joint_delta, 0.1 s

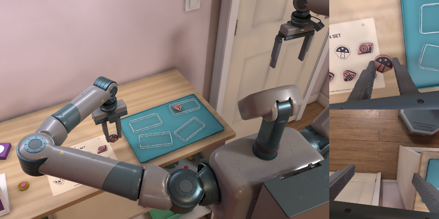R joints -8 134 23 107 135 -86 29, 455 -395 317, 0 0 -100, 0 100 0, 128. L joints 109 61 -103 116 -81 89 60, 525 343 85, 1 0 -100, 10 -100 1, 39. Torso joints 579. Base. Camera -389 473 1073, 68 -27 -68, -37 -93 0

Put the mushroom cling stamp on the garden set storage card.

R500500500500500500500500 L493553493447483516505490 B500500500
